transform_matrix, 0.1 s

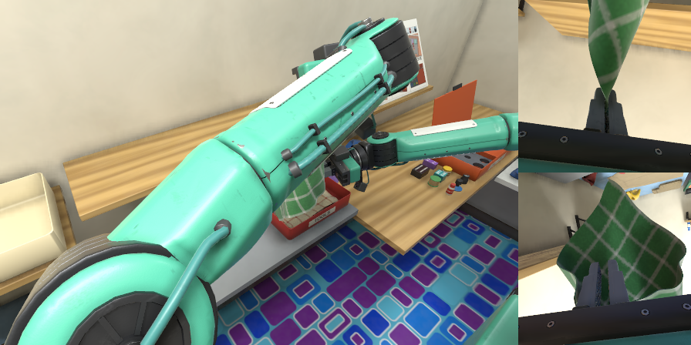R 576 -141 1157, 37 90 -22, -93 37 -1, 10. L 568 -101 1404, 86 -25 -46, 26 97 -4, 2. Base. Camera 183 281 1605, 64 -46 -61, -58 -81 -1
right matrix: -0.071 -0.927 0.367 0.576 -0.206 0.374 0.905 -0.141 -0.976 -0.011 -0.217 1.157; gripper: 0.010
left matrix: -0.451 0.256 0.855 0.568 0.081 0.966 -0.246 -0.101 -0.889 -0.042 -0.456 1.404; gripper: 0.002
base: 0.000 0.000 0.000

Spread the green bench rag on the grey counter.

right matrix: -0.061 -0.946 0.319 0.578 -0.208 0.325 0.923 -0.146 -0.976 -0.010 -0.217 1.158
left matrix: -0.419 0.308 0.854 0.569 0.085 0.950 -0.300 -0.100 -0.904 -0.053 -0.424 1.404; gripper: 0.000
